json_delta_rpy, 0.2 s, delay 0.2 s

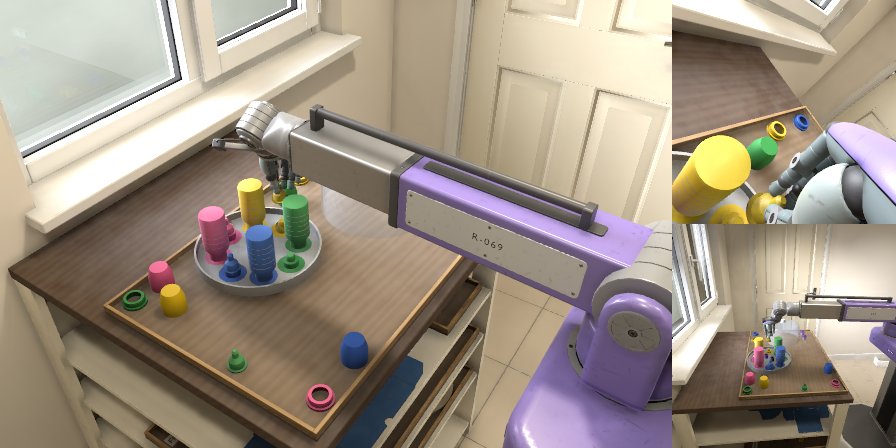R 771 -135 135, -1 -1 -100, 44 -90 1, 4, tips 15 38 122, 21 59 122, 4 56 123, -13 52 120, -28 54 107. Base. Camera 37 669 856, 47 -64 -61, -82 -57 -3

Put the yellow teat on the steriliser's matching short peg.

{"arm": {"position": {"x": 0.3, "y": 0.7, "z": -16.6}, "rotation": {"roll": -0.2, "pitch": 0.0, "yaw": -0.1}, "grip": 0.00}}
